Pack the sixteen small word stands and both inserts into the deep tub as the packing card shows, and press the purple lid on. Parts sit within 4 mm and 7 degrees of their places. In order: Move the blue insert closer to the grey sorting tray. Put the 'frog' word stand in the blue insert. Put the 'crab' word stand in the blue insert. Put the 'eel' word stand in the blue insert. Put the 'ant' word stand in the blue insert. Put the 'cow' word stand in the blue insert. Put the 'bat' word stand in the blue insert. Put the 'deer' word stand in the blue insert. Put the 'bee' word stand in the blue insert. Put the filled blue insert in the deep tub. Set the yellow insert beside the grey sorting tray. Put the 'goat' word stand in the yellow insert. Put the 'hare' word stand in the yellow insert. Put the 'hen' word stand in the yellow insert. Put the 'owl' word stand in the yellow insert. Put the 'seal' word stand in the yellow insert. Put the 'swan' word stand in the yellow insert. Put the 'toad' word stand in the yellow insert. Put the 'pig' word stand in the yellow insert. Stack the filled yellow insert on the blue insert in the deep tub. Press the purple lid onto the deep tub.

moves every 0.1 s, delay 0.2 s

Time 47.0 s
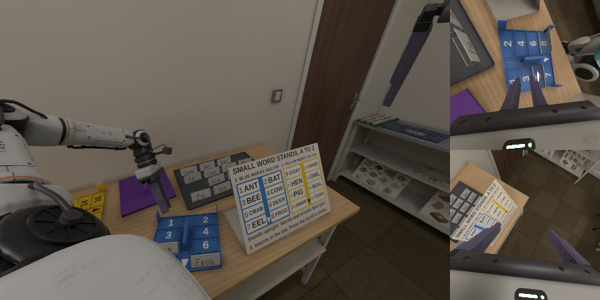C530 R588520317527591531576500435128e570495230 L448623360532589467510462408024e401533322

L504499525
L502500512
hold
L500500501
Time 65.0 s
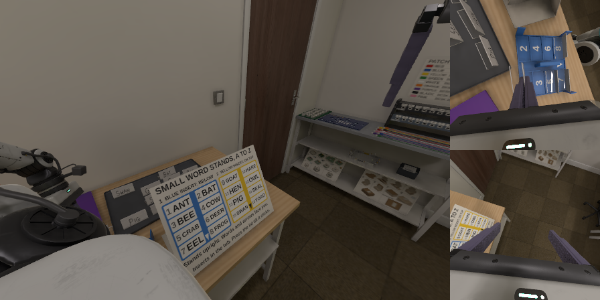C530 R588520317527591531576500435128e570495230 L396625324537591480535466413002e389511288

L500500489498501499500
L500500497
hold
hold
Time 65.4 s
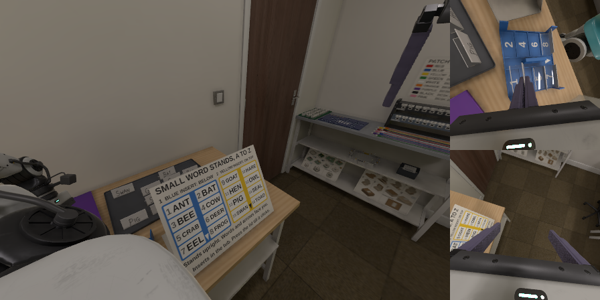C530 R588520317527591531576500435128e570495230 L396625318538589476532463413002e389510286

hold
hold
hold
L499500500
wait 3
L499505500500501500500
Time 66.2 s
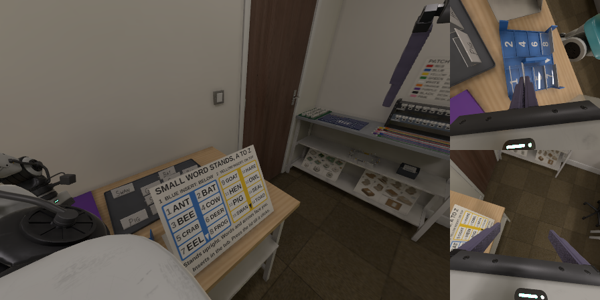C530 R588520317527591531576500435128e570495230 L396625318538589476532463413002e389510286

L498512500
L497520500
L497525500
L498526500
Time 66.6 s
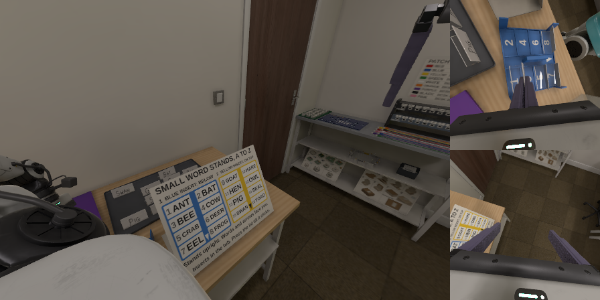C530 R588520317527591531576500435128e570495230 L395629318538589475531463413002e388512287

L498524499
L498518499
L500511500500500500522
L500505500
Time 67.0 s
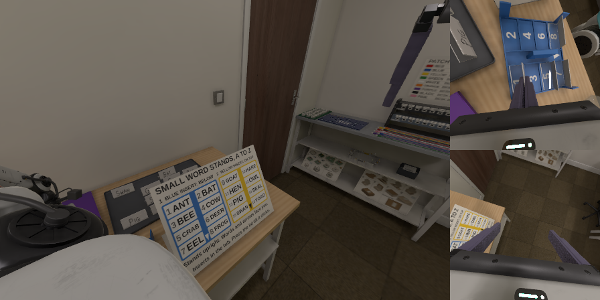C530 R588520317527591531576500435128e570495230 L394640318538589475531462413002e386521292

hold
hold
hold
hold
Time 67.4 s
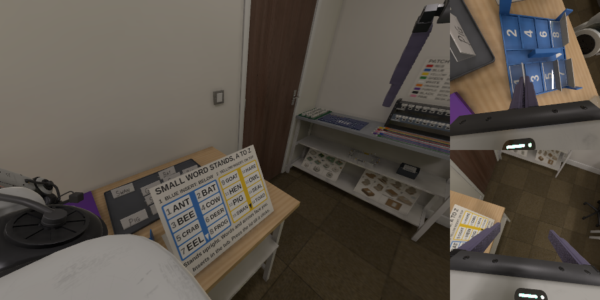C530 R588520317527591531576500435128e570495230 L394642318538589475531462413012e386522292

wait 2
L495488503
L490476507
L489469512
L491469518501500501500
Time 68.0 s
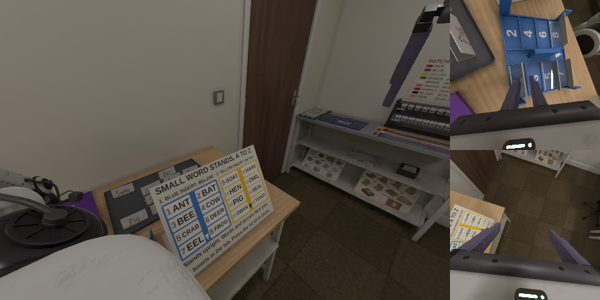C530 R588520317527591531576500435128e570495230 L393638319538589475531462413024e387519291

L501478531503498502500
L511488544504496503500
L519496550504495503500
L522501551505495503500
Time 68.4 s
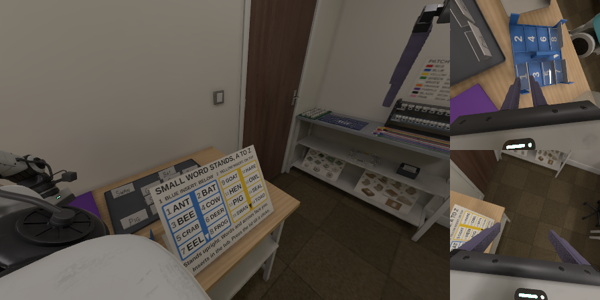C530 R588520317527591531576500435128e570495230 L391627327537590478533465412024e388515292

L522502551506495503500
L522502551506495503500
L523503551506495503500
L523504550506495503500
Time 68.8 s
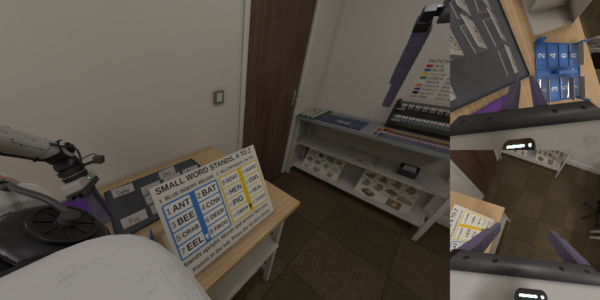C530 R588520317527591531576500435128e570495230 L401626352533594488542474413024e392518304

L522503550506495503500
L522502551506495503500
L522502551506495503500
L522503550506495502500
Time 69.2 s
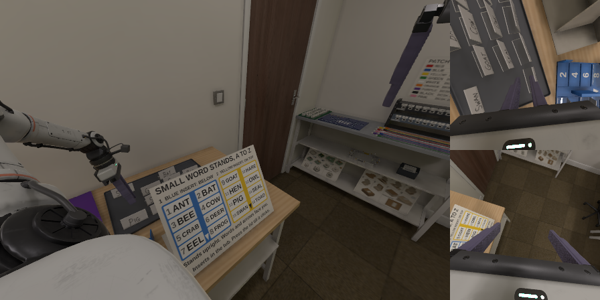C530 R588520317527591531576500435128e570495230 L409628372530595497549482415024e396522312

L522503551506495502500
L522502551506495503500
L522502550506495503500
L521502548507495502500
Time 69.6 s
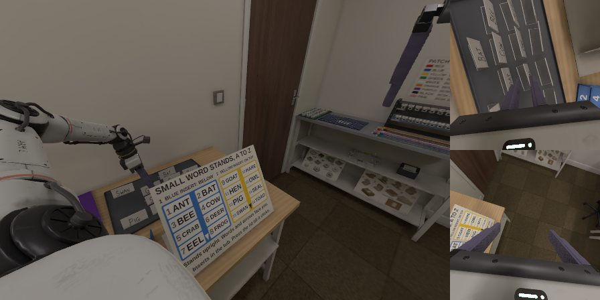C530 R588520317527591531576500435128e570495230 L420629398526596508556491418024e404535325

L516501537505496502500
L510500524503498502500
L505500513503499501500
hold
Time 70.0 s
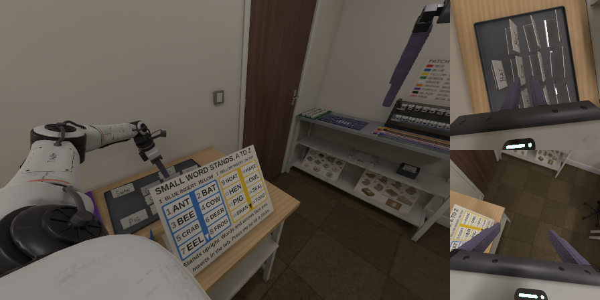C530 R588520317527591531576500435128e570495230 L428630414522596515562498421024e410546331

hold
L501506502
L502514504
L504521505
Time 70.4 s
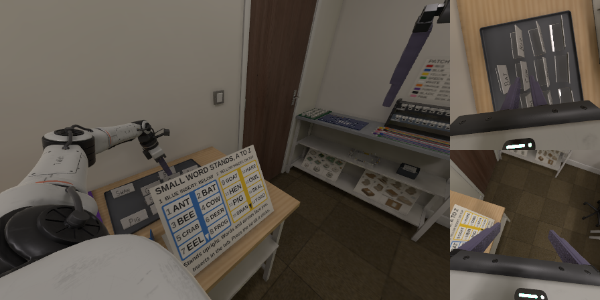C530 R588520317527591531576500435128e570495230 L429630417521596517562500422024e412548332

L504524505
L504520503
L503512502
L501505501
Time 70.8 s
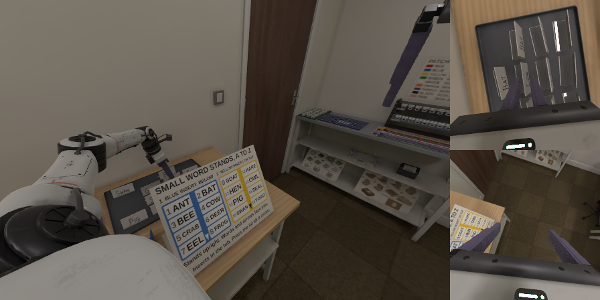C530 R588520317527591531576500435128e570495230 L430638419522596517562500422024e416554335

hold
hold
L500500500500500500476
hold
hold
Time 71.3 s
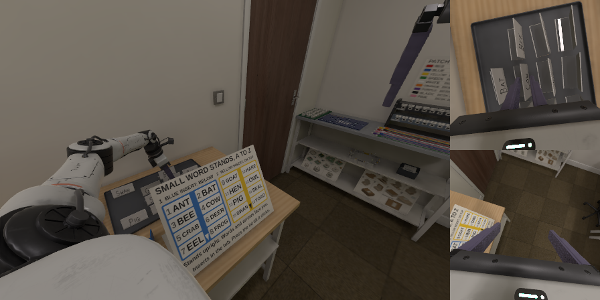C530 R588520317527591531576500435128e570495230 L431641420521596518562500422024e418557335

hold
hold
hold
hold
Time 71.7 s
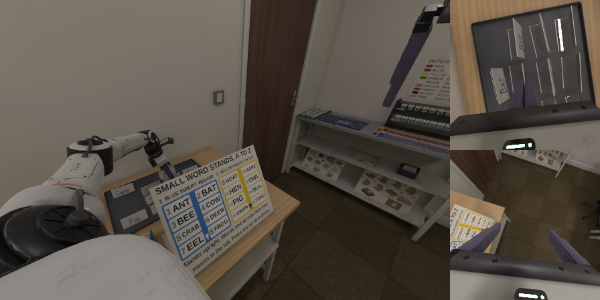C530 R588520317527591531576500435128e570495230 L431641420521596518562500422002e418557336

hold
L500488501
L500474500
L498464497
L496463491499501499500
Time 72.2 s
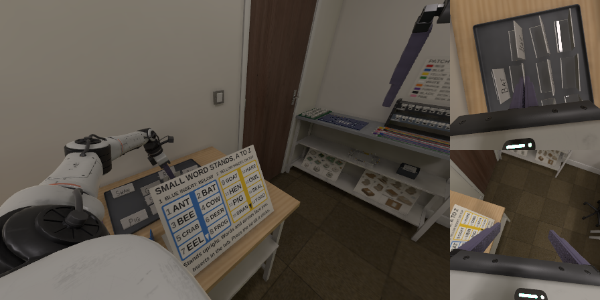C530 R588520317527591531576500435128e570495230 L431636420521596518562501422002e416554335

L491471475497503498500
L486482459495504498500e471462478
L483492449494505498500e474460474
L482499445494505497500e478465474
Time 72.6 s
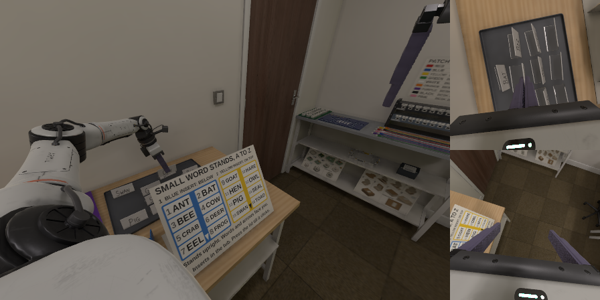C530 R588520317527591531576500435128e570495230 L427623410523596514560497420002e406539328

L484502444493505497500e482471474
L487502444493505497500
L491502443493505497500
L494502442493506497500
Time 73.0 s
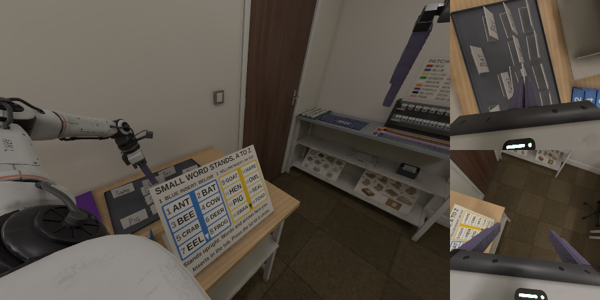C530 R588520317527591531576500435128e570495230 L421623385527596504553488416002e397525315

L498502442494506497500
L502502443494505496500
L505502443494505496500
L508502443493506496500
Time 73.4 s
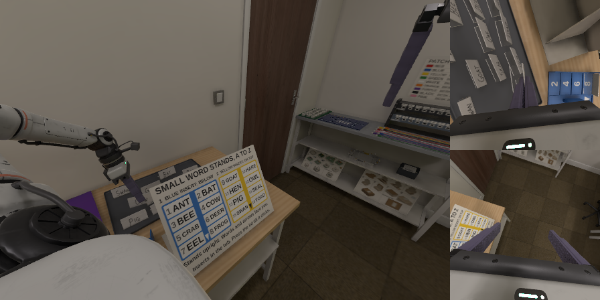C530 R588520317527591531576500435128e570495230 L420624360532595494546479414002e393516303

L512501444494506496500
L514501445494505497500
L516501446494505497500e497491480
L516501450495505496500
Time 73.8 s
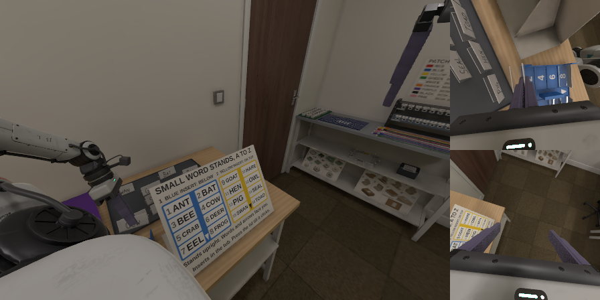C530 R588520317527591531576500435128e570495230 L424624338535592484538471412002e391512296

L512501463496503497500
L508500477497502498500
L504500488
hold
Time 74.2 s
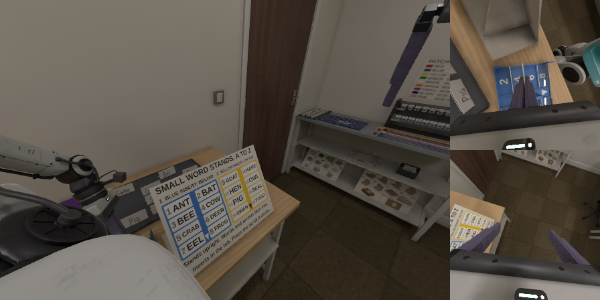C530 R588520317527591531576500435128e570495230 L430625319538590477532464413002e391508288

hold
hold
L500506500
L501513499
L501520499
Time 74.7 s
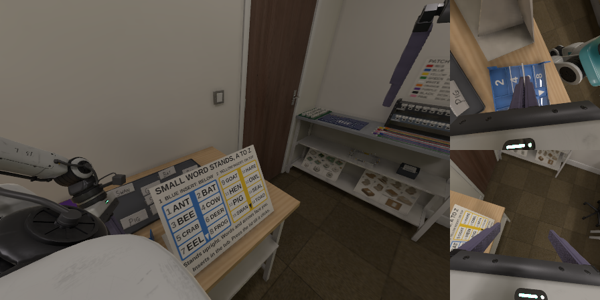C530 R588520317527591531576500435128e570495230 L431625317538589476531463413002e391508287

L500525500
L500526501
L500524500
L499518500
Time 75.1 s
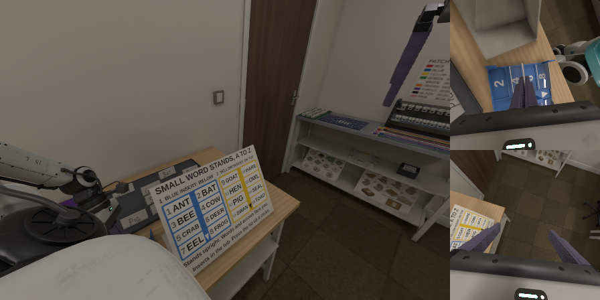C530 R588520317527591531576500435128e570495230 L431635317539589475531462413002e390514294

L500511500500500500522
L500505500
hold
hold
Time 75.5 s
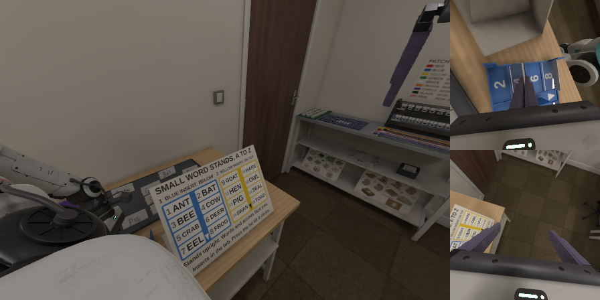C530 R588520317527591531576500435128e570495230 L431641317539589475531462413002e390517297

hold
hold
hold
hold
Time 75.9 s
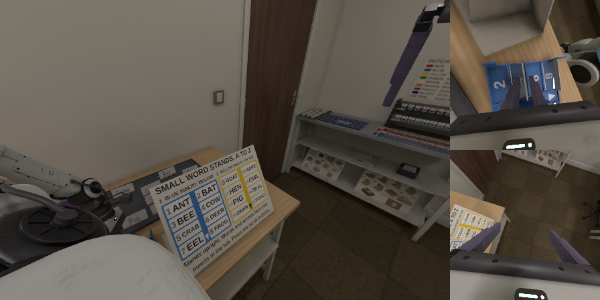C530 R588520317527591531576500435128e570495230 L431642317538589475531462413024e390518297

L495488504
L490476508
L487469512501500501500
L486469518502499501500
L488477533504497501500
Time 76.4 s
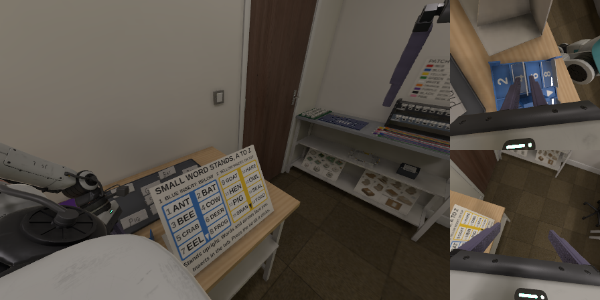C530 R588520317527591531576500435128e570495230 L428635319538589476531463413024e390515294

L491488547507495502500
L494497554508494502500
L496501556509494502500
L497502557510494503500
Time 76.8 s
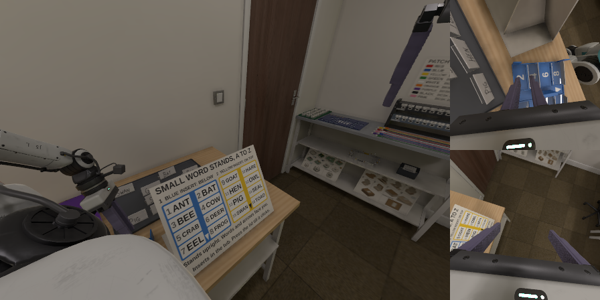C530 R588520317527591531576500435128e570495230 L423626339537592487538472412024e390512294

L497503557510494503500
L497503557510493502500
L496503557511493502500
L496503556511494502500
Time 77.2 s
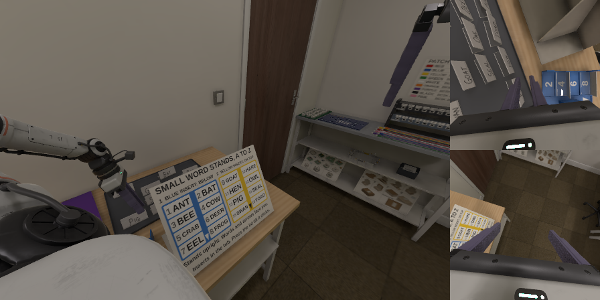C530 R588520317527591531576500435128e570495230 L422627361534594501546484413024e391516300

L497502556511494501500
L497502557511493501500
L496502557511493501500
L496502557511493501500
